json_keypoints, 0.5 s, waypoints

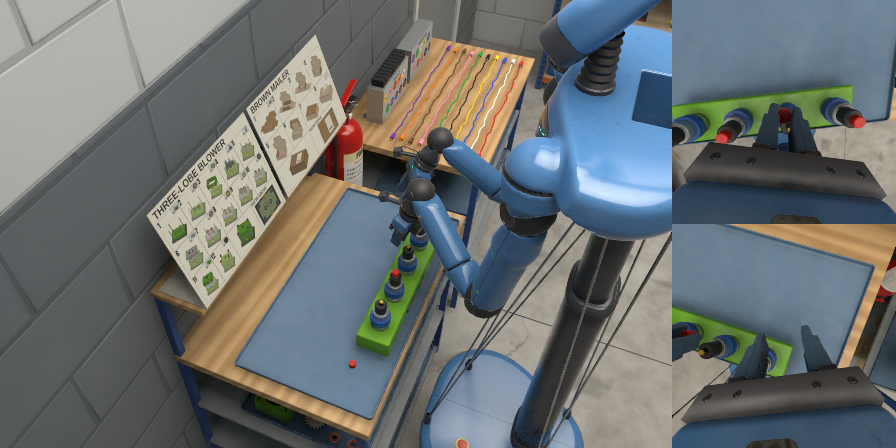R 464 -162 228, 38 19 -90, 46 -89 0, 47. L 417 -6 203, 24 -7 -97, -29 -96 0, 19. Base. Camera 41 1214 1557, 30 -63 -71, -91 -41 -2
{"right": {"points": [418.1, -185.7, 336.2, 448.2, -132.6, 227.6, 478.9, -192.3, 227.7]}, "left": {"points": [387.5, 2.6, 318.9, 411.2, -24.0, 202.7, 422.3, 12.9, 202.9]}, "base": [0.0, 0.0, 0.000]}

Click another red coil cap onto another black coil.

{"right": {"points": [418.8, -185.9, 336.8, 448.0, -132.8, 228.0, 479.3, -192.2, 228.1]}, "left": {"points": [356.9, -4.3, 312.8, 381.1, -24.1, 196.5, 388.0, -5.4, 196.5]}, "base": [-0.2, 0.1, 0.000]}
